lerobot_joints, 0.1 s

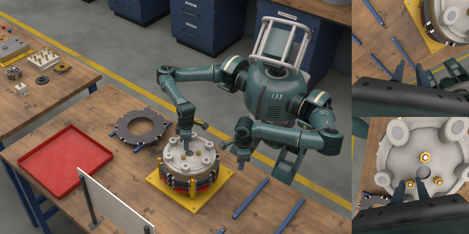R joints 95 45 -86 106 -84 96 113, 441 -178 182, 0 0 -100, 78 62 0, 29. L joints 115 30 -101 103 -68 87 -156, 420 91 232, 0 1 -100, -73 -69 -1, 29. Torso joints 357. Base. Camera 1380 627 1490, -54 -50 -68, -65 76 -3
{"right_j1.pos": 95.2, "right_j2.pos": 44.6, "right_j3.pos": -85.8, "right_j4.pos": 106.1, "right_j5.pos": -84.1, "right_j6.pos": 96.4, "right_j7.pos": 113.4, "right_grip.pos": 27, "left_j1.pos": 115.4, "left_j2.pos": 30.0, "left_j3.pos": -101.1, "left_j4.pos": 103.5, "left_j5.pos": -68.5, "left_j6.pos": 87.4, "left_j7.pos": -155.7, "left_grip.pos": 27, "t1.pos": 356.8, "forward.pos": 0.0, "left.pos": 0.0, "turn_left.pos": 0.0}

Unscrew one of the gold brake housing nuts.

{"right_j1.pos": 95.4, "right_j2.pos": 44.5, "right_j3.pos": -86.1, "right_j4.pos": 106.3, "right_j5.pos": -84.2, "right_j6.pos": 96.4, "right_j7.pos": 135.8, "right_grip.pos": 0, "left_j1.pos": 115.3, "left_j2.pos": 30.0, "left_j3.pos": -101.1, "left_j4.pos": 103.5, "left_j5.pos": -68.5, "left_j6.pos": 87.4, "left_j7.pos": -155.7, "left_grip.pos": 27, "t1.pos": 356.8, "forward.pos": -0.1, "left.pos": 0.0, "turn_left.pos": 0.0}
